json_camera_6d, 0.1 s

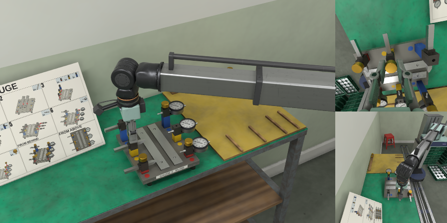R -112 75 1235, 2 80 60, -28 -57 77, 24. Base. Camera 926, -3 -80 -60
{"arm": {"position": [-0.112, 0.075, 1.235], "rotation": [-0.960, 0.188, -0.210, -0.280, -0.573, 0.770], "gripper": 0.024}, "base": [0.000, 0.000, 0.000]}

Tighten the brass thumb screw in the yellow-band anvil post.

{"arm": {"position": [-0.112, 0.075, 1.235], "rotation": [-1.000, 0.023, 0.011, -0.005, -0.603, 0.798], "gripper": 0.000}, "base": [0.000, 0.000, 0.000]}
